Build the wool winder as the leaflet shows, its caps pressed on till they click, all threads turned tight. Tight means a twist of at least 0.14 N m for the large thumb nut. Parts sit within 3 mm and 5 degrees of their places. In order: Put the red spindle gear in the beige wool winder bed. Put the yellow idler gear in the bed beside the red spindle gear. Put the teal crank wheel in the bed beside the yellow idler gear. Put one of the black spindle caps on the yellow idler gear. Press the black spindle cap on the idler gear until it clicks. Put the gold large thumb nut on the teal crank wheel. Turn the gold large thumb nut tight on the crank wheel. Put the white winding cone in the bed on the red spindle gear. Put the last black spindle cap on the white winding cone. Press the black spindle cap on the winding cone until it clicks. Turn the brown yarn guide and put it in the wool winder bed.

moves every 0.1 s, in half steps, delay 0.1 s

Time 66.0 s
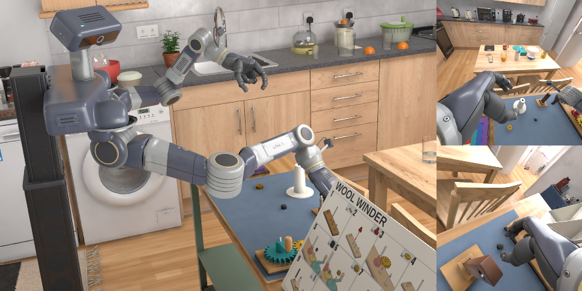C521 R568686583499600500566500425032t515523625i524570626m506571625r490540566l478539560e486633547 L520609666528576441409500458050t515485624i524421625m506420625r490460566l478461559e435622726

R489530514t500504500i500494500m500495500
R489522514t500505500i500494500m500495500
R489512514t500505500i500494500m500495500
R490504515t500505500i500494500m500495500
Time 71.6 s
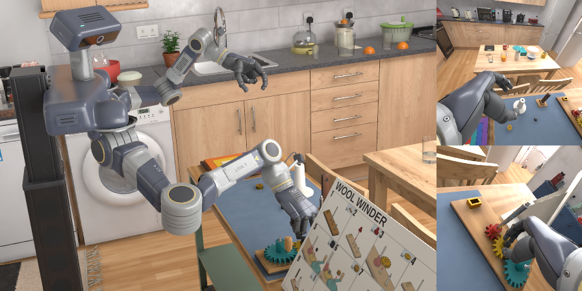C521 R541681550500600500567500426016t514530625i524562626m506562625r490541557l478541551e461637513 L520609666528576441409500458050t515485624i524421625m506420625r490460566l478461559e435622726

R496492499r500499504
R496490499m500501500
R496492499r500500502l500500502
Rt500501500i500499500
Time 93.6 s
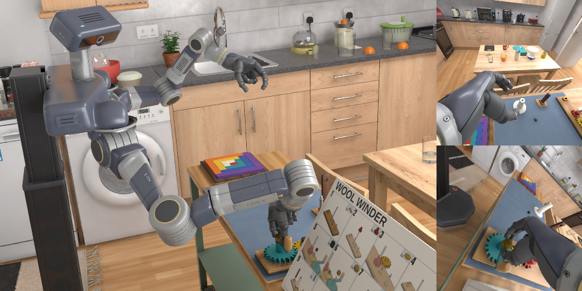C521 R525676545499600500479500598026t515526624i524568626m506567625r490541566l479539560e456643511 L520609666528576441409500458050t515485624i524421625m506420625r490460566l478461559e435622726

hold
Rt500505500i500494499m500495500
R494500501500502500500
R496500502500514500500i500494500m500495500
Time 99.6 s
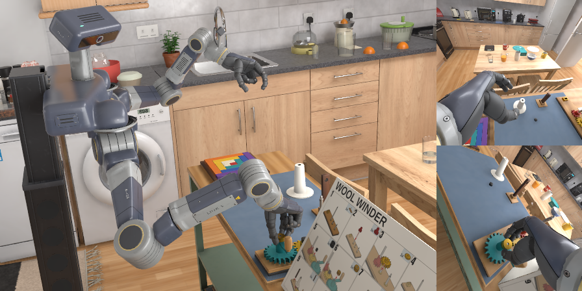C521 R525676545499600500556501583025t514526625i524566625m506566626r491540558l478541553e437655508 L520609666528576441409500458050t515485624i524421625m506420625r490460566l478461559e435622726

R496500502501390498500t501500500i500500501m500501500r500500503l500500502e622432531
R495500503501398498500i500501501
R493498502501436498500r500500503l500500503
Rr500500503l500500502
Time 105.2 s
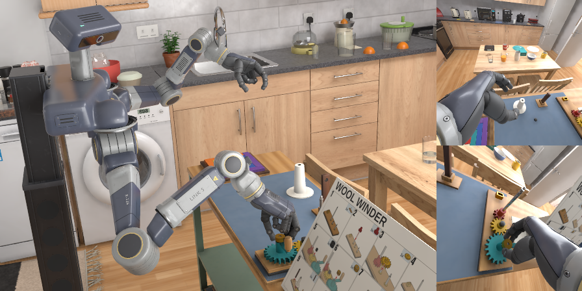C521 R525676545500600500599500484018t514530624i524562625m506563625r490541557l479540552e434662512 L520608666528576441409500458050t515485624i524421625m506420625r490460566l478461559e435622726

R497500500499484502500t502508498i499497499m500497499
R496500502500456500500t499500500i500499500m500500501r501499500l500499501
R494500501502432501500t499499500i500502500m500502500
R496502499502418501500t499498500i500503500m500503500
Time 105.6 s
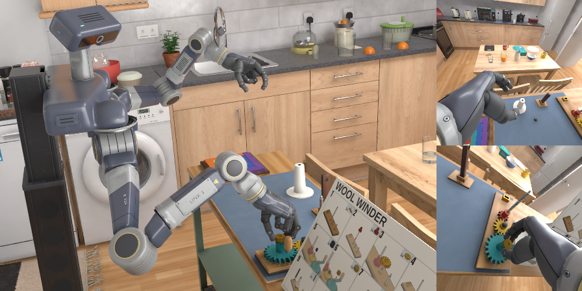C521 R525676545500600500600500506020t514528625i524563625m505564626r490541557l478540552e432661511 L520608666528576441409500458050t515485624i524421625m506420625r490460566l478461559e435622726

R496502499500414500500t500498500i500503500m500503499
R496500499500412500500
R496500499500412500500m500501500
R496502499501412498500r500500502l501500502e583456503
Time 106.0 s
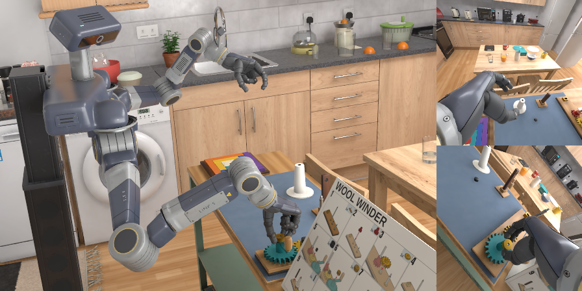C521 R525676545499600499575501566025t514526625i524566625m506567625r491540557l478540553e433657508 L520608666528576441409500458050t515485624i524421625m506420625r490460566l478461559e435622726

R496502499501412498500i500501500r499500503
R494500501500412500500t501500500r499499503l501499502
R496500502500412500500m501500500l500498503
R496500502500412500500r500501504e612440538
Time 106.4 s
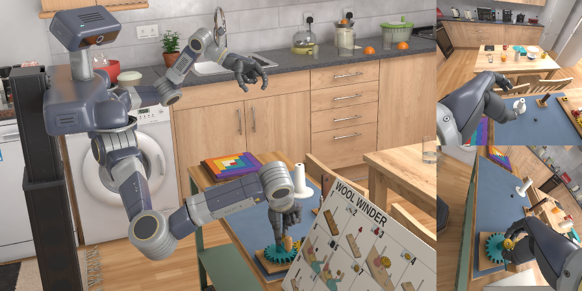C521 R525676545500600499518501598026t514526625i524567625m506567625r490540560l479539555e445650508 L520609666528576441409500458050t515485624i524421625m506420625r490460566l478461559e435622726

R493500502500432500500r500501504l500500502
R494498501500468500500l501500502
Rr500500502
Rr500500502l500500501
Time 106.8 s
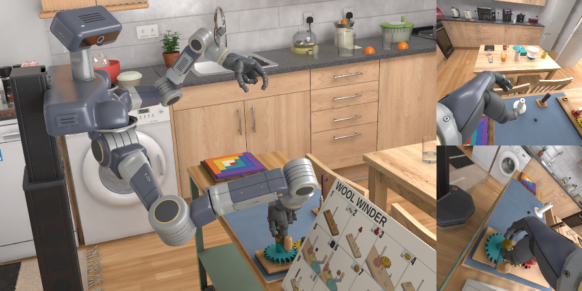C521 R525676545500600500479500598026t515526625i524567625m506567625r490540564l479538558e456643511 L520609666527576441409500458050t515485624i524421625m506420625r490460566l478461559e435622726

Rl500501501
hold
Rt500505500i500496500m500496500l500501501
Rt500506500m500495500
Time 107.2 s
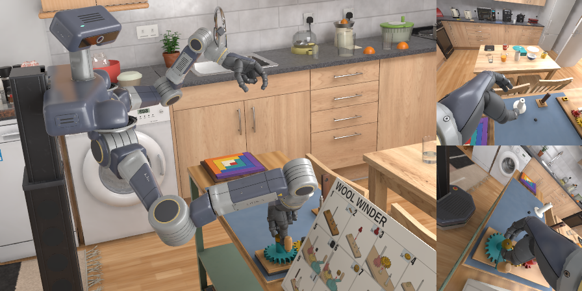C521 R525676544500600499479500598026t515526625i524567625m506567625r490540566l479539559e456643511 L520608666528576441409500458050t515485624i524421625m506420625r490460566l478461559e435622726

R495502503500508500500t500506500i500495500m500495500
R495502503500530500500t500502499i499500500m500499499
R494502501501556498500t501508497i499498499m500497498r500500499l500500499
R494500501501582498500t502514496i499496499m500496498r500500497l500500497e470528496
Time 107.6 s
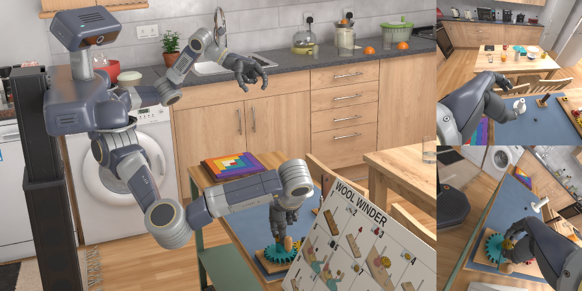C521 R525676545500600499495501600021t514528625i524564625m507564625r490540566l479539559e454644510 L520609666527576441409500458050t515485624i524421625m506420625r490460566l478461559e435622726

R494500501500600500500t503517495i499493498m499494498l501500497
R496500502500608500500t503515496r500500497e462530499
R496500502500610500500m499493498r500500497l501501498
R496500502501606498500m500494498l501501498
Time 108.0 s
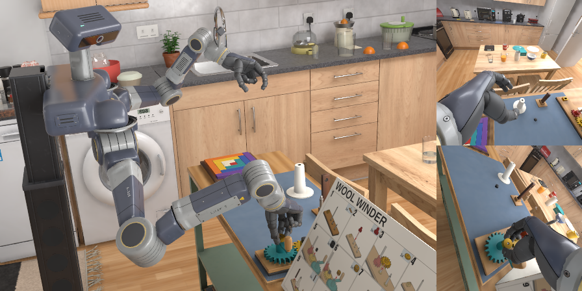C521 R525676544499600499565501576018t514530624i524563625m506563625r490540562l479539556e438653507 L520608666528576441409500458050t515485624i524421625m506420625r490460566l478461559e435622726

R497500503501604498500r500500497l500500498
R497500503500604500500r500500497l500500498e532504511
R496500502500602500500
R496498502501570498500r500501498l500501498
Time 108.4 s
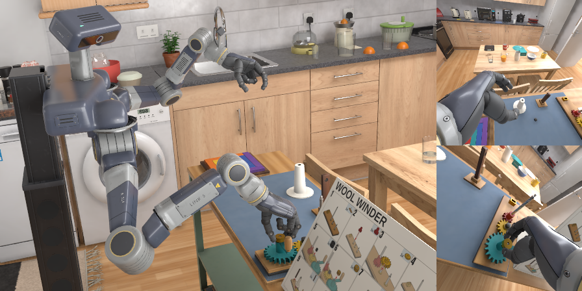C521 R525676545499600500600501507018t514530624i524563625m506563625r491540559l479540554e431659509 L520609666527576441409500458050t515485624i524421625m506420625r490460566l478461559e435622726

R497498503500528500500
hold
Rt504515496r499501498l500501499
R497500500500498500500t503513497i499495499m500495498r499501499
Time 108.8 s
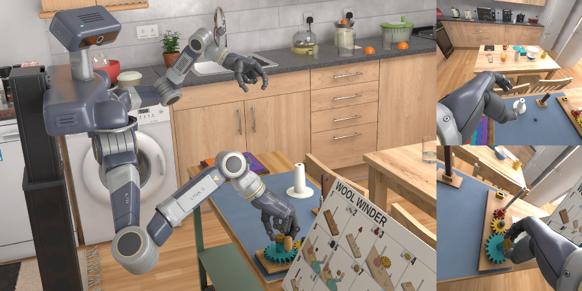C521 R525676545500600500599500485018t513530624i524563625m506563625r491541558l479541552e434660511 L520608666527576441409500458050t515485624i524421625m506420625r490460566l478461559e435622726

R497500500500476500500t501505499i500498499m500498499r500501500
R496500502499446502500t500499500i500501500m500501500r501499501l500499501
R494500501500420503500t500499500i500502500m500502500
R496502499502404501500t500498500i500504500m500503500e534464487
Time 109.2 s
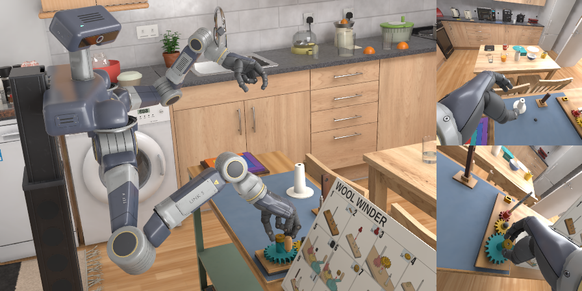C521 R525676545499600500598501521022t514528625i524564625m506565625r491541558l478541552e431659509 L520608666528576441409500458050t515485624i524421625m506420625r490460566l478461559e435622726

R497502497500396500500i500503500
R495500496500392500500t499499499i500501500
R496500499502390501500t500499499r500500501l501500501
R497500500503390500500t500499500i500501500r499500503l501499502
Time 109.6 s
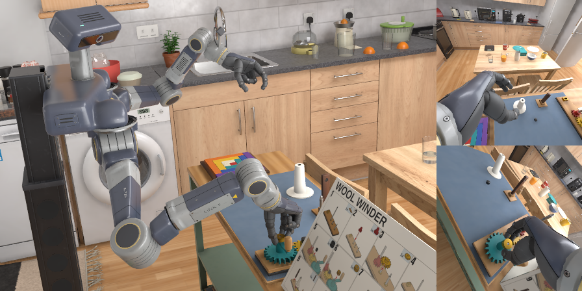C521 R525676545499600499561501579025t513526624i524566625m506567625r491541558l478540552e435654507 L520608666528576441409500458050t515485624i524421625m506420625r490460566l478461559e435622726

R496500502501390498500t501500500i500501500r499499504l500499504e621440530
R493500502501392498500
R493498502501424498500r500499503l500500503
R495498503500468500500t501500500r500500502l500500503
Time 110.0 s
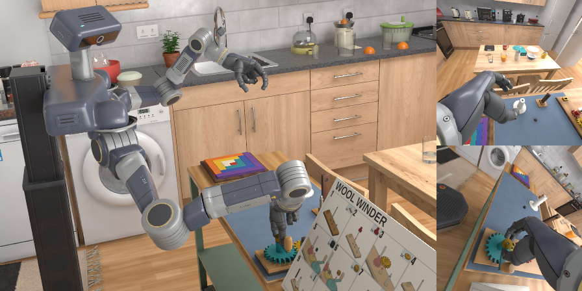C521 R525676545500600500482500598026t514526624i524567625m506567625r490540562l478539557e455643510 L520609666528576441409500458050t515485624i524421625m506420625r490460566l478461559e435622726

Rr500500502l501500502
R494502501500500500500r500500502
R494502501r500500502l501500501
Rt500501500i500499500m500499500r500501502
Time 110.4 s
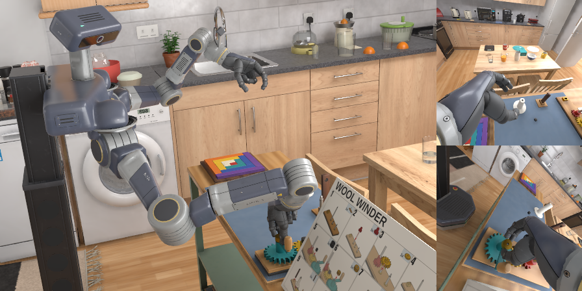C521 R525676545500600500479500598026t515526624i524567625m506567625r490539564l479539559e456642511 L520608666528576441409500458050t515485624i524421625m506420625r490460566l478461559e435622726

R496500502500502500500t500504500i500496500m500495500
R496500502500504500500
R494502501500522500500t500501500i500496500m500495500
R494502501500548500500t500499500i500496500m501500500e500508503
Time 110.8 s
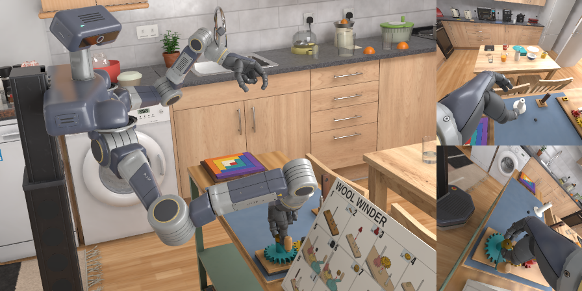C521 R525676545500600500482500598021t515527624i524564625m506563626r490540566l479539559e456642511 L520609666528576441409500458050t515485624i524421625m506420625r490460566l478461559e435622726

R494502501500574500500t501505499i500499500m500498499
R494500501500596500500t501511497i499498499m500496498r500500497l500500498
R496500499500608500500t501516496i499495498m499492497e458532497
R496500502500610500500t501514497i499494498r500500497l501500497
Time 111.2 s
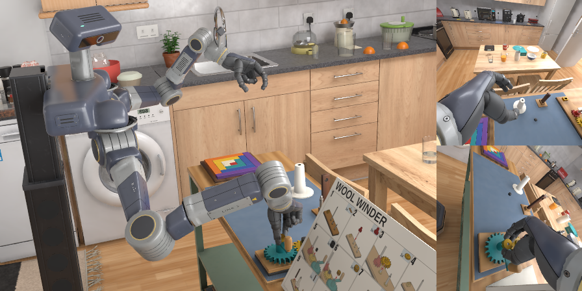C521 R525676545499600499542501591019t515529624i524563625m506563626r490540565l479539558e443650507 L520608666527576441409500458050t515485624i524421625m506420625r490460566l478461559e435622726

R496500502501608498500i499493498r500500497
R496500502501604498500m500492497r500500497l501500498e505532522
R496500502500604500500r500500497l500500498
R496500502500606500500t502513496r500500497l500500498
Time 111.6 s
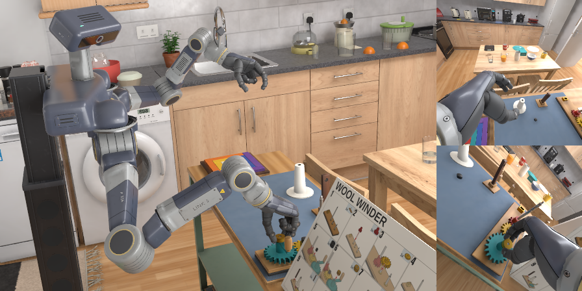C521 R525676545499600500597501523018t514529624i524562625m506563625r490540561l479540555e431660509 L520608666527576441409500458050t515485624i524421625m506420625r490460566l478461559e435622726

R496500502500582500500
R497498500500538500500r500501497l500501498
R497500500500510500500
hold
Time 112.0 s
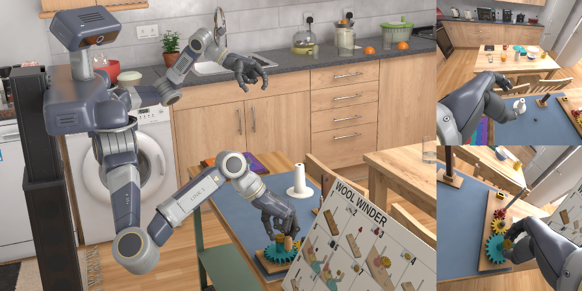C521 R525676545500600500599500485018t514529624i524562625m506563625r491540558l479540553e434661511 L520609666527576441409500458050t515485624i524421625m506420625r490460566l478461559e435622726

R494500501i499495498r499501499l500501499
hold
R494500501499484502500t501507498i500497499m500496498
R494500501500456500500t500499500i500500501m500499500r501499500l500499501
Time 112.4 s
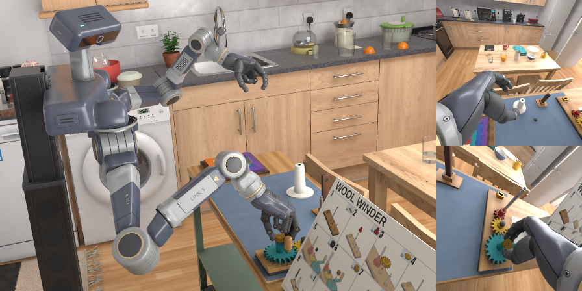C521 R525676545500600500599500490018t514529624i524562625m506563625r490542557l478541552e433661511 L520609666527576441409500458050t515485624i524421625m506420625r490460566l478461559e435622726

R494500501502428501500t500498500i500501500m500501500
R494500501502408501500t499497500i500503500m500503500
R496502499500398500500
R496500499501394498500t500498500
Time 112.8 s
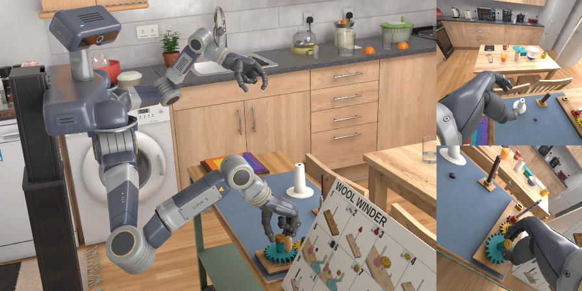C521 R525676545499600499586501552024t514526624i524565625m506566626r491540557l478540553e432658508 L520608666528576441409500458050t515485624i524421625m506420625r490460566l478461559e435622726

R496500499501390498500t501500500i500501500m500502500r500500502l501500501
R496500502501390498500i500501500l501499502e608442511
R496500502500390500500i500501500r499501505l501498503
R494500501500390500500i500501500r499500504
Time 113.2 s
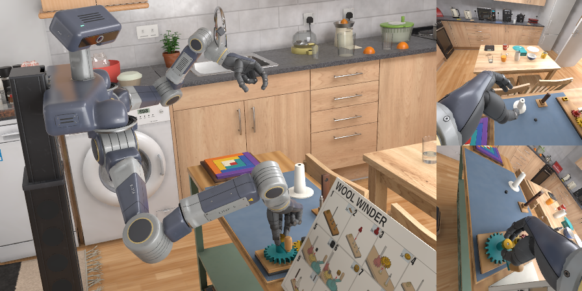C521 R525676544499600499520501598026t515526624i524566625m506567626r491541560l479539555e447648508 L520609666528576441409500458050t515485624i524421625m506420625r490460566l478461559e435622726

R495498503501410498500l500500502
R495498503501454498500r500500502l500500502
Rr500500502
Rr500500502l500500502
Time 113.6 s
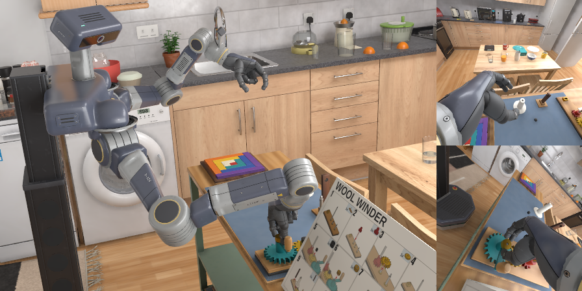C521 R525676545500600500478500598026t515526624i524567625m506568626r490541563l479539557e456643511 L520609666527576441409500458050t515485624i524421625m506420625r490460566l478461559e435622726

Rr500500502
Rr500500502
Rt500503500i500497500m500496499l500500501
R496502502500502500500t500505500i500496500m500494499
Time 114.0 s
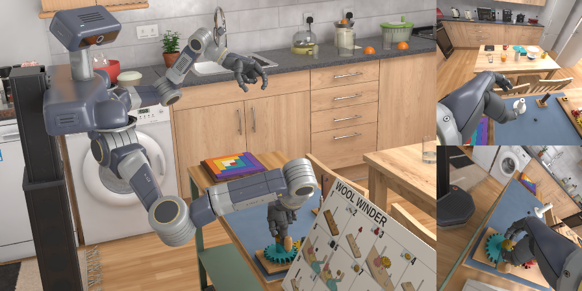C521 R525676545500600500479500598026t515526624i524567625m506567626r490540565l479539559e456643511 L520609666528576441409500458050t515485624i524421625m506420625r490460566l478461559e435622726

R494500501500506500500i500496500m500495500
R494500501500528500500t500499500i500496500m500496500e516494508
R494502501500554500500t501503499i499499499m500499499
R494502501500580500500t501509498i499497499m500497498r500500498l501501499
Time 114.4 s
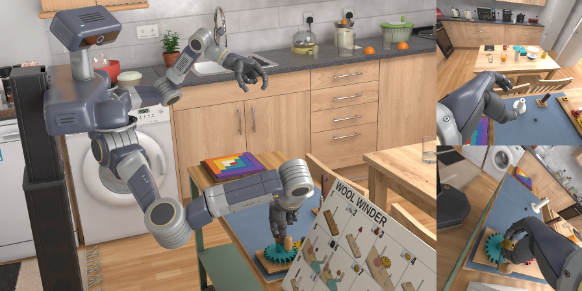C521 R525676545500600499494501600021t514527625i524563625m506563626r490540566l478539559e454644510 L520609666527576441409500458050t515485624i524421625m506420625r490460566l478461559e435622726

R494502501500598500500t502515496i499496498m500495497r500500497l501501497e461534497
R496500502500606500500t502515496i499495499m500494498
R496500502501610498500i499494498m500493497r500500497l501500497
R496500502501608498500r500500497
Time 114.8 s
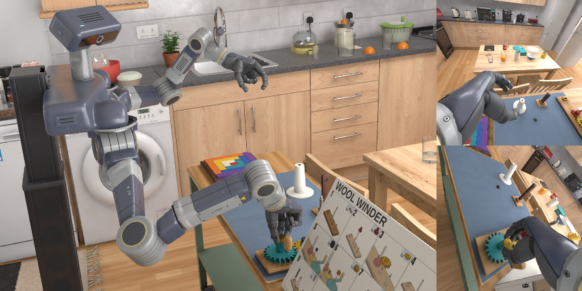C521 R525676545499600499563502578018t514530624i524563625m506563625r490541563l479540557e438653507 L520608666528576441409500458050t515485624i524421625m506420625r490460566l478461559e435622726

R496500502501604498500l500500498
R496500502500606500500r500500497l500500498e536526529
R496500502500606500500
R496498502501574498500i499494499r500501497l500501498
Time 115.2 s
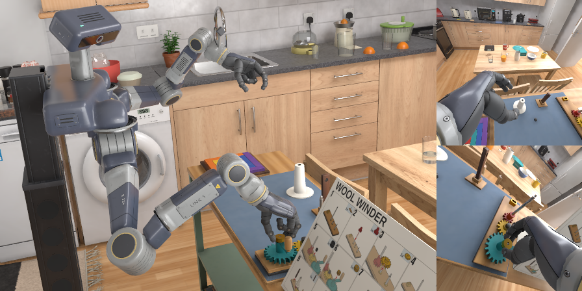C521 R525676545500600500600500498018t514530624i524563625m506563625r490540559l479539554e433663512 L520609666527576441409500458050t515485624i524421625m506420625r490460566l478461559e435622726

hold
R497500500
R497500500499500502500t503513496r499501498l500501499
hold
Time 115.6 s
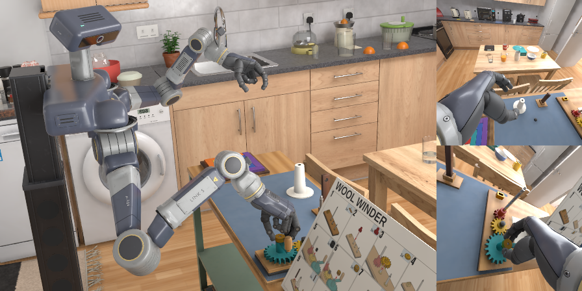C521 R525676545500600500599500485018t514530624i524563625m506563625r490541557l479541552e434663513 L520608666528576441409500458050t515485624i524421625m506420625r490460566l478461559e435622726

R497500500500498500500t503512497i499495498m500494498
R496500502502476501500t501505499i500498499m500498499r500500501
R496500502502448501500t499500500i500501500m500501500l500499501
R494500501500420500500t499499500i500502500m500502500
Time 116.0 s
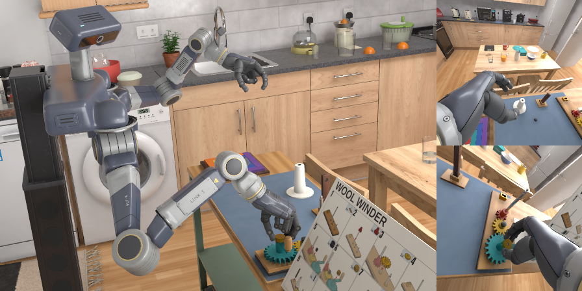C521 R525676545500600500600500505020t515528624i524562625m506564625r490542557l478541552e432663512 L520608666528576441409500458050t515485624i524421625m506420625r490460566l478461559e435622726

R494502498500400500500t500498500i500503501m500503500
R495502496500392500500
R496500499500392500500i500502500m500501500e579448492
R497500500500390500500i500502500r500500502l501500502
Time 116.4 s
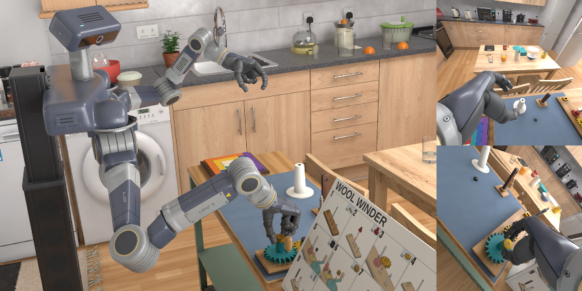C521 R525676545499600499575501567024t514526624i524565626m506566625r490542557l478540552e434659509 L520608666528576441409500458050t515485624i524421625m506420625r490460566l478461559e435622726

R496500499503390500500r500500504l501499504
R496500502503390500500i500501500m500501500r500499503l501499503
R495500503500392500500r500500502l500500502e622430541
R495498503501428498500r500500502l500500502
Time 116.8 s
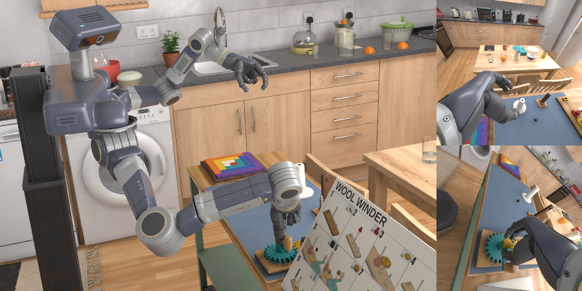C521 R525676545499600500501500600026t514526624i524567626m506567625r490541561l479539556e449649510 L520609666528576441409500458050t515485624i524421625m506420625r490460566l478461559e435622726

R493498502501472498500r500500502
Rr500500502
Rr500500502l500500502
Rr500500502
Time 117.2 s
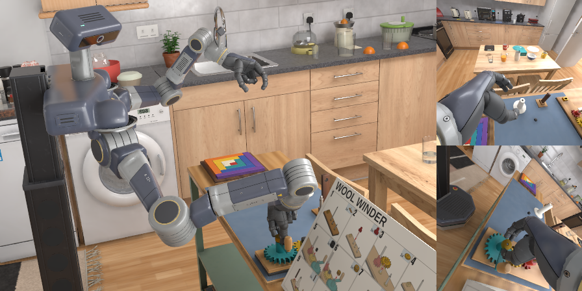C521 R525676545500600500478500598026t514526624i524567625m506567625r490541563l478539558e456643512 L520608666528576441409500458050t515485624i524421625m506420625r490460566l478461559e435622726

hold
Rt501505500i500495500m500496500r500499502l501500501
R496500502500502500500
R494500501500514500500t500502500i500494500m500496500
